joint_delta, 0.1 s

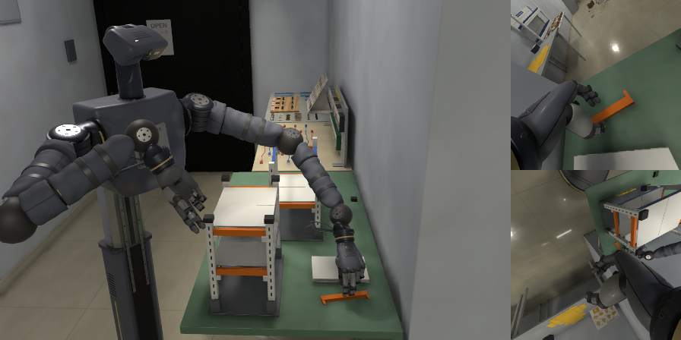R joints 75 51 -55 126 74 -91 -84, 506 -178 435, 86 -10 -51, -38 55 -75, 40, tips 15 19 124, 24 74 125, 6 74 126, -10 40 66, -21 39 60. L joints 64 43 -104 58 128 -23 -54, 609 301 42, 0 0 -100, -76 65 0, 39, tips 15 -20 124, 24 -74 125, 7 -74 125, -10 -40 66, -22 -39 60. Torso joints 858. Base. Camera 1224 -759 903, -63 69 -36, 75 66 -4

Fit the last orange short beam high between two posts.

R500500500500500500500501t500500500i500500500m500501500r500500499l500500500 L502499496501498503508500t500500500i500500500m500500500r500500499l500499500 B500500500
